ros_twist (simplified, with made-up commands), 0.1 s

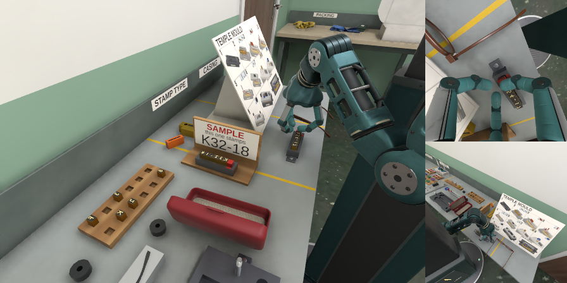R -62 -284 31, 0 0 -100, 65 76 0, 17, tips 0 -17 137, 14 8 136, -15 8 137. Base. Camera 497 -52 395, -57 -57 -59, -71 71 0

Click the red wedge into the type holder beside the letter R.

twist: {linear: {x: -0.002, y: 0.004, z: -0.031}, angular: {x: 0.00, y: 0.00, z: 0.00}}
gripper: {position: 0.017}
thumb: {thumb_x: 0.000, thumb_y: 0.000, thumb_z: 0.000}
index: {index_x: 0.000, index_y: 0.000, index_z: 0.000}
middle: {middle_x: 0.000, middle_y: 0.000, middle_z: 0.000}
cmd_vel: {linear: {x: 0.000, y: 0.000}, angular: {z: 0.00}}
